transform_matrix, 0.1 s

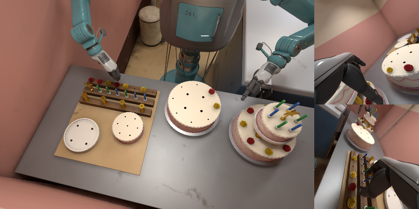R 453 -336 124, 0 0 -100, 53 85 0, 22, tips 15 21 124, 16 73 125, 6 43 74. L 462 241 193, 39 -28 -88, -81 35 -47, 71, tips 15 12 123, 15 -104 124, 6 -44 75. Base. Camera 914 -22 842, -44 -10 -89, -22 98 0
right matrix: -0.847 0.531 -0.002 0.453 0.531 0.847 -0.002 -0.336 0.001 -0.002 -1.000 0.124; gripper: 0.022; thumb: 0.015 0.021 0.124; index: 0.016 0.073 0.125; middle: 0.006 0.043 0.074
left matrix: -0.439 -0.812 0.385 0.462 -0.894 0.352 -0.277 0.241 0.089 -0.466 -0.880 0.193; gripper: 0.071; thumb: 0.015 0.012 0.123; index: 0.015 -0.104 0.124; middle: 0.006 -0.044 0.075
base: 0.000 0.000 0.000

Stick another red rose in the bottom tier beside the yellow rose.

right matrix: -0.852 0.524 0.006 0.452 0.524 0.852 0.001 -0.336 -0.005 0.004 -1.000 0.090; gripper: 0.023; thumb: 0.015 0.020 0.124; index: 0.016 0.072 0.125; middle: 0.006 0.043 0.075
left matrix: -0.439 -0.812 0.385 0.462 -0.894 0.352 -0.277 0.240 0.089 -0.466 -0.880 0.193; index: 0.015 -0.106 0.124; middle: 0.007 -0.044 0.075
